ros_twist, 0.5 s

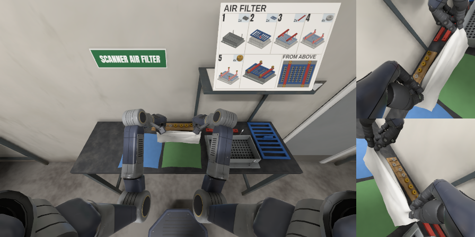R 508 -101 232, 0 0 -100, 87 49 0, 0, tips 13 39 126, 20 52 126, 5 52 127, -13 47 122, -28 49 109. L 511 89 232, 0 0 -100, -86 51 0, 0, tips 16 -36 125, 21 -49 125, 4 -49 125, -13 -47 121, -28 -49 109. Base. Head 0 49. Camera 113 0 789, 66 0 -75, 0 -100 0

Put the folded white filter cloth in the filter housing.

right_twist: {linear: {x: 0.001, y: -0.002, z: 0.000}, angular: {x: 0.00, y: 0.00, z: 0.00}}
right_gripper: {position: 0.000}
right_thumb: {thumb_x: 0.000, thumb_y: 0.000, thumb_z: 0.000}
right_index: {index_x: 0.000, index_y: 0.000, index_z: 0.000}
right_middle: {middle_x: 0.000, middle_y: 0.000, middle_z: 0.000}
right_ring: {ring_x: 0.000, ring_y: 0.000, ring_z: 0.000}
right_little: {little_x: 0.000, little_y: 0.000, little_z: 0.000}
left_twist: {linear: {x: 0.001, y: -0.002, z: 0.000}, angular: {x: 0.00, y: 0.00, z: 0.00}}
left_gripper: {position: 0.000}
left_thumb: {thumb_x: 0.000, thumb_y: 0.000, thumb_z: 0.000}
left_index: {index_x: 0.000, index_y: 0.000, index_z: 0.000}
left_middle: {middle_x: 0.000, middle_y: 0.000, middle_z: 0.000}
left_ring: {ring_x: 0.000, ring_y: 0.000, ring_z: 0.000}
left_little: {little_x: 0.000, little_y: 0.000, little_z: 0.000}
cmd_vel: {linear: {x: 0.006, y: -0.288}, angular: {z: -0.003}}
head: {pan: 0.00, tilt: 0.00}
